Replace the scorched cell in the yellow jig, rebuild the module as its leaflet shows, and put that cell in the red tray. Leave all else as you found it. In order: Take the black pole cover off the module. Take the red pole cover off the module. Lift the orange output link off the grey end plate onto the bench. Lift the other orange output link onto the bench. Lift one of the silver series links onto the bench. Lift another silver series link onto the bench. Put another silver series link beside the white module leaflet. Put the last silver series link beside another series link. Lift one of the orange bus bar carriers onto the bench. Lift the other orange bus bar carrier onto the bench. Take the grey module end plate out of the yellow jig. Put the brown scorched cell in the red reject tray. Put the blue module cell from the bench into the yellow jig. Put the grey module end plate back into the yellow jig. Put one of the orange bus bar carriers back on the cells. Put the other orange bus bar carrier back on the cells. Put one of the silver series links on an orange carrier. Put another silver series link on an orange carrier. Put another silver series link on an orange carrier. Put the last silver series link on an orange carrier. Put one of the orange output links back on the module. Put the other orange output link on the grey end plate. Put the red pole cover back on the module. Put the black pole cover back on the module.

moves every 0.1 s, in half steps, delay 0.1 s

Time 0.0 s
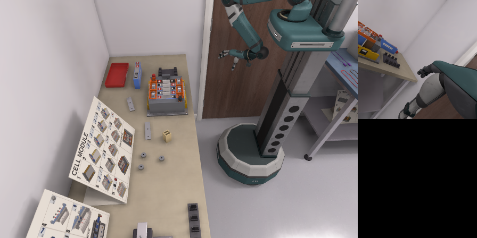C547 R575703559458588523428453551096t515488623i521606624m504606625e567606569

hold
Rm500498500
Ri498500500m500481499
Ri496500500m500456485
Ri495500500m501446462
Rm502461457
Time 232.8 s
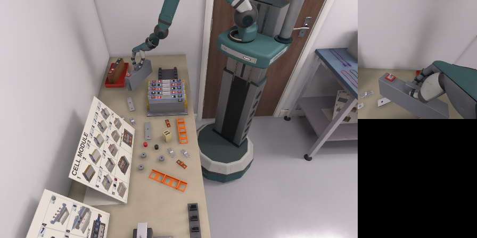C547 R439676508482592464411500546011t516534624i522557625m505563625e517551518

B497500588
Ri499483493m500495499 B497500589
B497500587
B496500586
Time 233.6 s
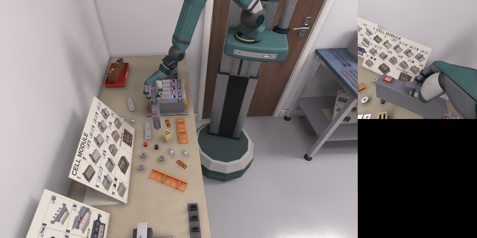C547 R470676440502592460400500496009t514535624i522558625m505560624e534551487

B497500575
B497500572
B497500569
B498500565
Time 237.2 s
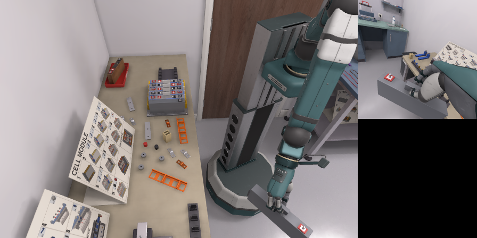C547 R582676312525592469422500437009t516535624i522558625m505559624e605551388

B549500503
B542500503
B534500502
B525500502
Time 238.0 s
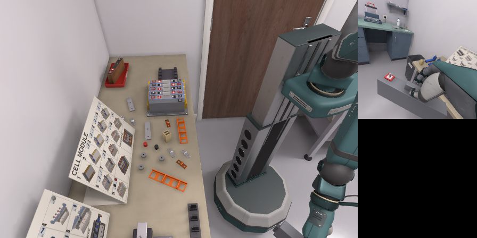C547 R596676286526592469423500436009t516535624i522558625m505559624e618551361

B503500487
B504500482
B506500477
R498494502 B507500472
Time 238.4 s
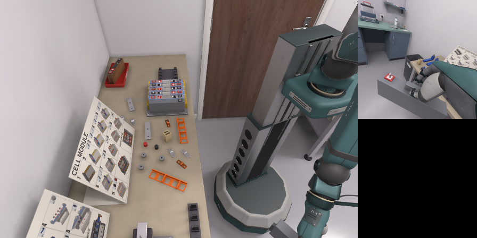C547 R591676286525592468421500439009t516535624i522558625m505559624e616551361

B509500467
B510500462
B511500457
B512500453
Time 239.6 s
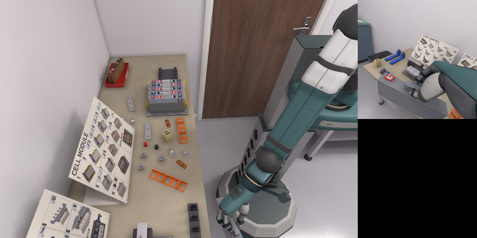C547 R537675303509592461402500479009t516535624i522558625m505559624e591551359

B521498421
Rt504525490m500493496 B521498419
B522498418
B523498417
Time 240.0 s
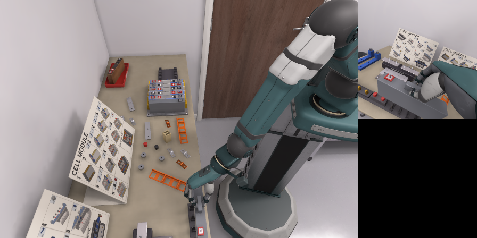C547 R512676321499592460400500502009t516535624i522558625m505559624e579551363

B523498415
B523498414
B523498412
B523498412
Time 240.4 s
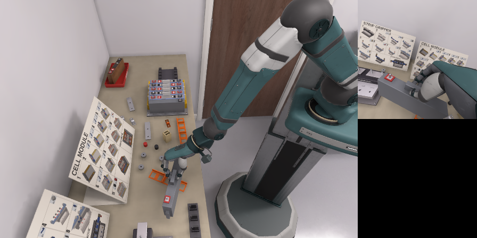C547 R491676346489592462404500527009t515535624i522558625m505559624e566551370

B524498412
B524498413
B523498412
B523498413
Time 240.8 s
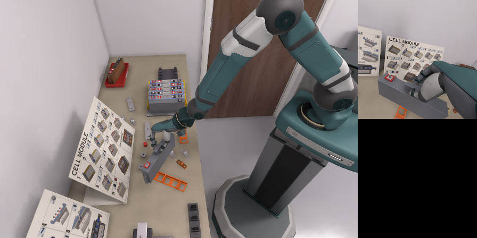C547 R477676377480592466414500551009t515535624i522558625m505559624e556551381

B523498415
B522498417
B522498418
B522498420
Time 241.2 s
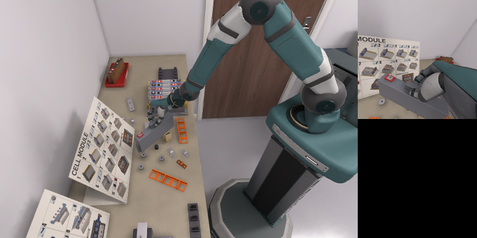C547 R471676409472592472430500571009t515535624i522558625m505559623e548551393

B521498422
B520498424
B519498427
B519498430
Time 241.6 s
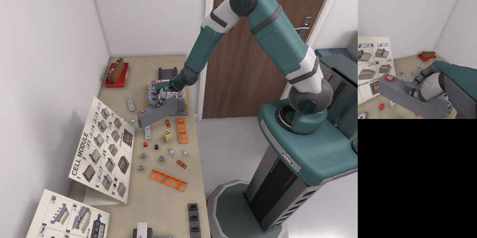C547 R473676440466592480449500586009t515535624i522558625m505559623e545551406

B518498433
B517498437
B516498441
B515498445
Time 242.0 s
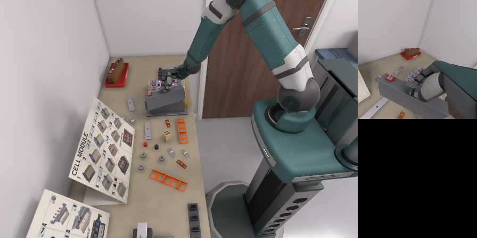C547 R481676465462592487467500594009t515535624i522558625m505559623e544551418

B513498449
B512498454
R502494498 B511498457
B510499462
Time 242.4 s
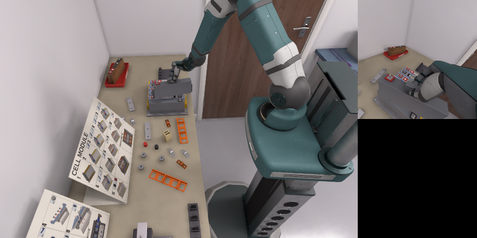C547 R490676483461592493482500598009t515535624i522558625m505559623e545551426

B509499467
B508499471
B506499475
B505499480
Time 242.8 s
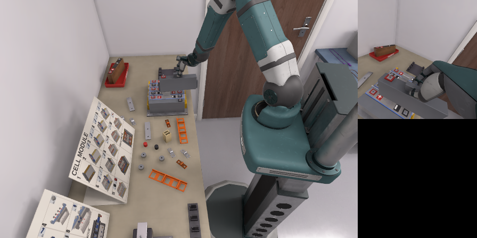C547 R497675494460592497492500600009t515535624i522558625m505559623e546551432

B503499485
R499496496 B502499491
hold
hold
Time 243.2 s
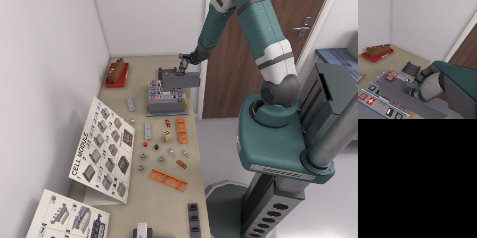C547 R500676498460592498496500600009t515535624i522558625m505559623e547551434

hold
hold
R497496509 B500500500
R490494518
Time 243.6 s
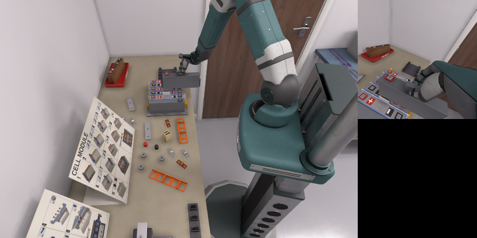C547 R501676498460592499497500600009t515535624i522558625m505559623e547551434

R486494528500502502500
R481496537
R475496548500502502500
R470494557500502502500
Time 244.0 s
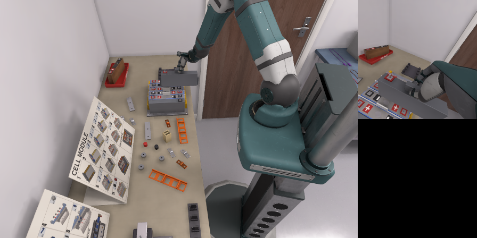C547 R497676504459591499497500600009t515535624i522558625m505559623e546553436

R466494568500502502500
R461494579501504504500
R456494587
R453494592503504504500
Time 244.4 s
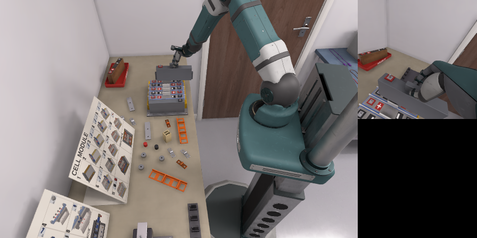C547 R488676521458591499500501600009t515535624i522558625m505559623e542564443

R455494590503504504500
R459502581503504504500
R472524557
R487546532
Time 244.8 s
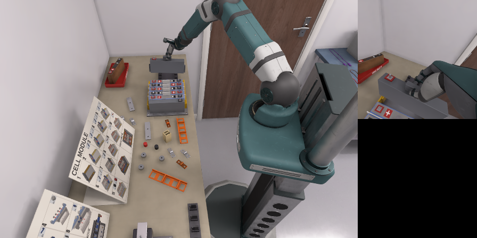C547 R479676537456590500501500600009t515535624i522558625m505559623e539574448

R498554512500502502500
R501550504
R502540500
R502530498
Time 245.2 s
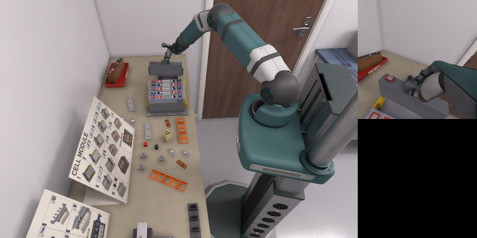C547 R477687541456590500502501600009t515535624i522558625m505559623e537586452

R502518498
R502512498
hold
R502496500
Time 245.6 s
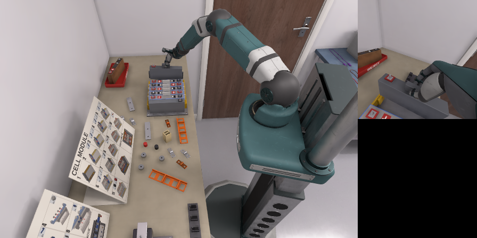C547 R477693541455589501502500600009t515535624i522558625m505559623e536590453

hold
hold
hold
hold
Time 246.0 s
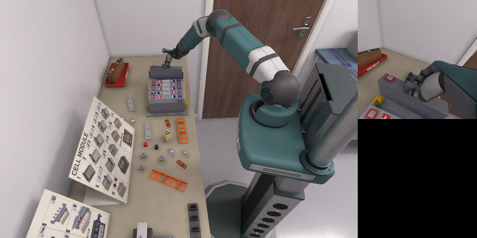C547 R477694541455589501502500600009t515535624i522558625m505559623e536591454

hold
R500494498
hold
R500494498
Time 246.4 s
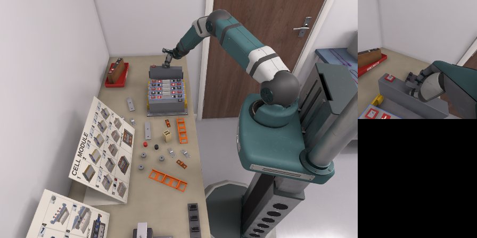C547 R477693541455589501502500600009t515535624i522558625m505559623e536591453

hold
hold
R500496488500500502500
R501500480
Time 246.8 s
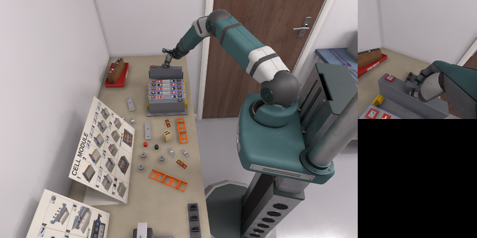C547 R477693541455589501502500600009t515535624i522558625m505559623e536591453

R502502473498502502500
R502502473496502503500t503525489
R500500474
R500500476498500502500
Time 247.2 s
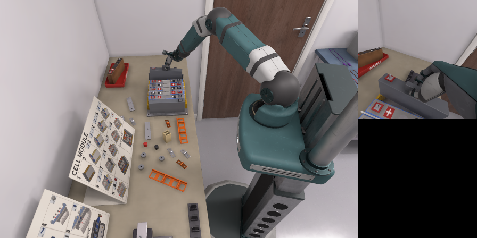C547 R477695537454589500503501600009t515535624i522558625m505559623e536588452

R499502482
R500506488
R499510494
R502510498
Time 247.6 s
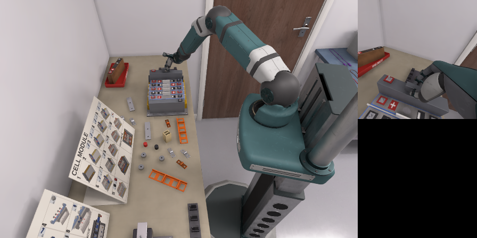C547 R477696533453588500503502600009t514535624i522557625m505560624e535587452

R504508497
R506504497
R506502497t506525489
R506502497
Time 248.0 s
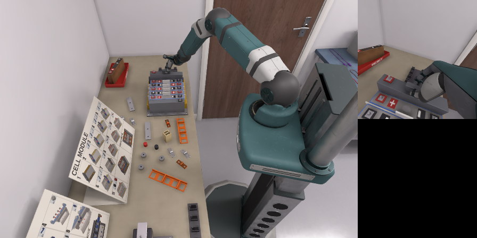C547 R478699533453588500503502600009t514535624i522557625m505560624e535589452

R504506497502498498500
R500508498501494496500
R497508496501494496500
R495504497502496498500
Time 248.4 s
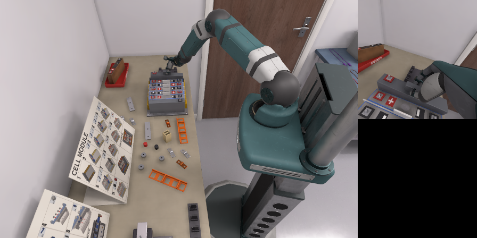C547 R478701533455589500501501600009t515535624i522558625m505560624e535591453

R498500498
R500498498502498500500
hold
hold
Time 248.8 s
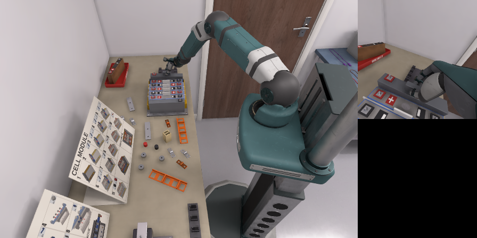C547 R478702533456590500500500600009t515535624i522558625m505559624e535592453

hold
R497500496500498498500
R495506497499496496500
R496512499501494496500
R496512499501494496500
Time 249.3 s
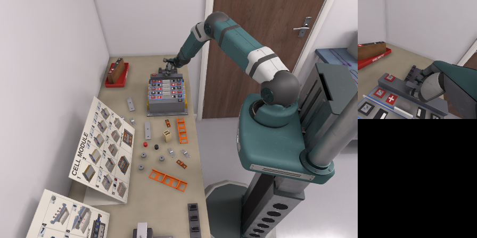C547 R478703533457590500498499600009t515535624i522558625m505559623e535593453

R496510499
R496510499500498498500
R498508498
R498504500502498500500
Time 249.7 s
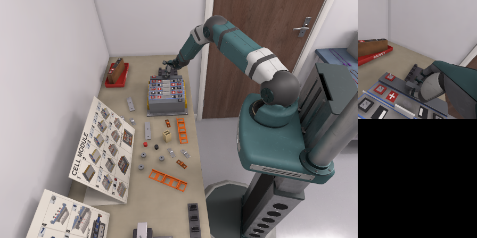C547 R477707533459591499495499600009t515535624i522558625m505559623e534596453

hold
R500496498
hold
hold
hold
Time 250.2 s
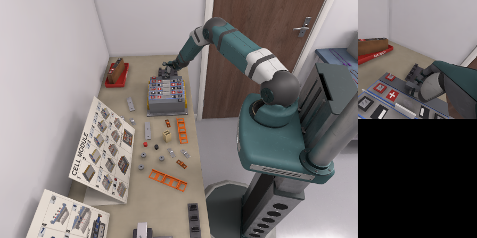C547 R477708534459591500494498600009t516535624i521558625m505559623e534598454

R500498498t502513496i499491497m500497499
Rt501500500i500499500m500499500
Rt500498500i500502500m500502500
Rt500496500i500504500m500504500
Rt500492499i500509499m500509500
Rt500493500i500509499m500510501
Ri500505500m500505501
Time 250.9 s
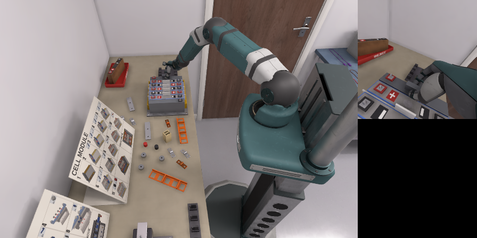C547 R477708533459591500494498600023t516528624i521565625m505566624e534598454

Rm499500501
hold
hold
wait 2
R500496500
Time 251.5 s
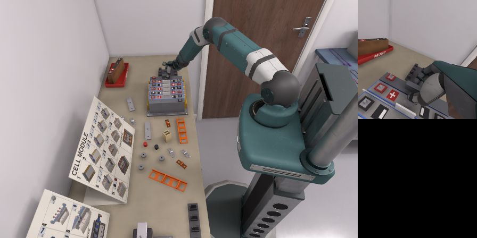C547 R477708533459591499494498600028t515525624i521568625m504568625e534598454

R500488500
R500478500
R500470500
R500468500
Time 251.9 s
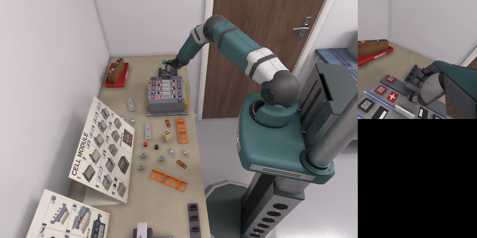C547 R477705533459591499494498600028t515525624i521568625m504568625e534596453

R500470500
R500474500
R500482500
R500490500
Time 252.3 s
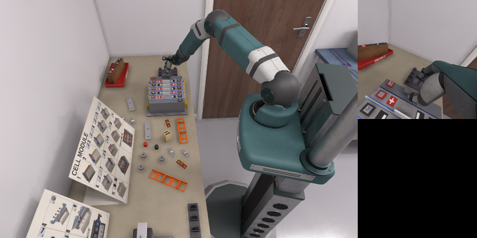C547 R477699534459591500494498600028t515525624i521568625m504568625e535590452

R500496498
hold
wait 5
R500500502
hold
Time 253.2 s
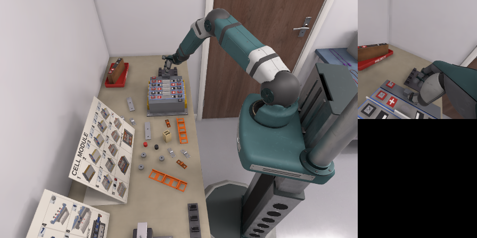C547 R477698533459591499494498600028t515525624i521568625m504568625e535589452

R500502500
hold
R500500500
hold
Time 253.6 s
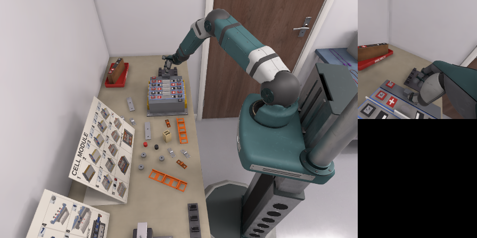C547 R477699534459591500494498600028t515525624i521568625m504568625e535590452

Rt499496501i499505501m500497498
Rt500485502i498518502m501484486
Rt500474501i496526501m502477469
Rt501472499i495529497m502482459
Rt500477496i496519496m501493467
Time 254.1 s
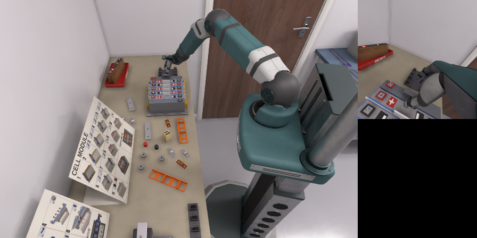C547 R477698534459591500494498600049t515505626i518591627m505547600e535590452

Rt500487497i498510497m501498485
Rm500499494
Rm500500497
hold
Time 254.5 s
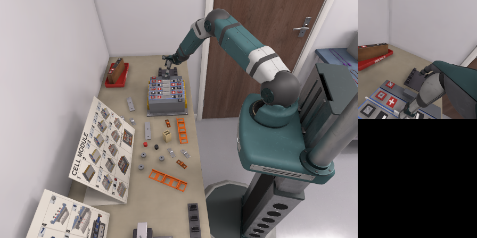C547 R477698534459591500494498600072t515488623i516605624m506543575e535590452

R500500498t500504501i500492502
R501500482
R502500461500498500500t500506501
R505498437500494500500t500505501i500496501
